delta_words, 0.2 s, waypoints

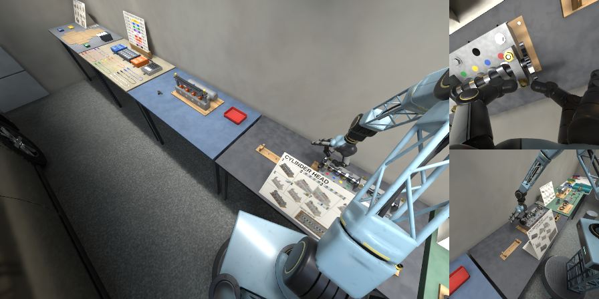R 607 785 484, 0 100 0, -36 0 93, 23, tips 0 -24 158, 30 125 157, 0 23 160, -30 124 157. Base. Camera 938, 0 82 57, 100 0 0

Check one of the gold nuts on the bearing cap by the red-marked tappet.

R right 0 tipaway 0 close 7t500504500i500500500m500496500r500500500 B500500500
